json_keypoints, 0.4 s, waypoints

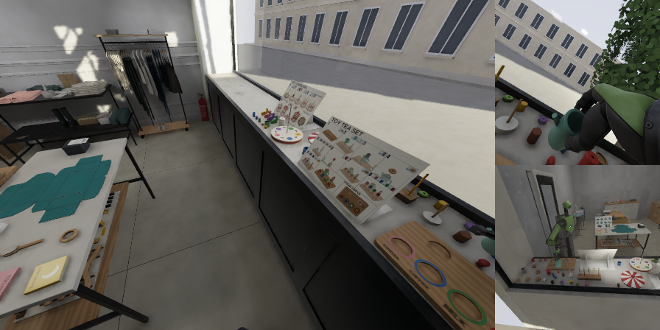R 567 -572 164, 41 -38 -83, 54 -64 55, 51, tips 15 13 125, 24 79 126, 6 79 125, -10 43 55. Base. Camera 131 28 599, 73 26 -63, 34 -94 0
{"arm": {"points": [517.8, -526.5, 263.6, 547.5, -549.1, 144.1, 585.7, -594.7, 183.6], "thumb": [15.3, 13.0, 124.6], "index": [23.9, 79.4, 125.6], "middle": [5.8, 79.4, 125.4], "ring": [-10.4, 43.3, 55.2]}, "base": [0.0, 0.0, 0.000]}

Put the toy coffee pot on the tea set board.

{"arm": {"points": [545.3, -529.0, 278.1, 558.1, -540.5, 156.0, 584.8, -586.3, 176.3], "thumb": [15.9, 32.0, 121.7], "index": [22.9, 70.1, 124.6], "middle": [5.8, 70.0, 123.5], "ring": [-10.4, 42.9, 55.6]}, "base": [-0.1, 0.0, 0.000]}
